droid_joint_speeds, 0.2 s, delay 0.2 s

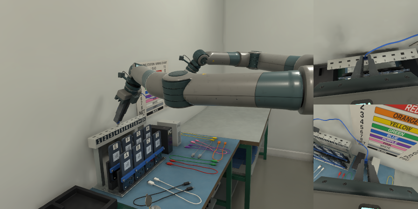R joints 98 47 -90 96 -110 64 -138, 795 -267 342, 63 13 -77, 20 -98 0, 12. L joints 89 10 -80 51 -118 73 -138, 915 89 277, 53 0 -85, -1 -100 0, 16. Torso joints 702. Base. Camera 221 917 566, 49 -85 -21, -87 -49 -5

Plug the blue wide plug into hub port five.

[0.00, 0.00, 0.00, -0.01, 0.00, 0.00, -0.01, 1.00, -0.01, -0.05, 0.00, -0.13, 0.01, -0.05, -0.07, 1.00, 0.000, 0.000, 0.000, 0.00]
